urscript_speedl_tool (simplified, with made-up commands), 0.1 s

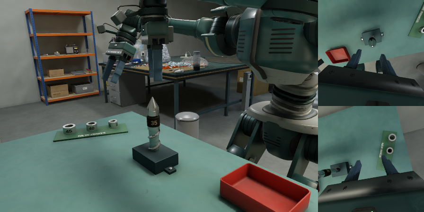R -167 122 756, -39 87 -29, -60 0 80, 59. L -12 86 571, 0 100 -1, -20 1 98, 55. Base. Camera 333, -1 28 96, 100 3 0

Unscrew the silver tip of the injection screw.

right: speedl(in_tool([0.000, 0.000, 0.000, 0.00, 0.00, 0.00]), a=5)
right: rq_move(117)
left: speedl(in_tool([0.020, 0.005, 0.097, 0.01, 0.03, 0.57]), a=5)
left: rq_move(128)
set_base([0.000, 0.000, 0.00])
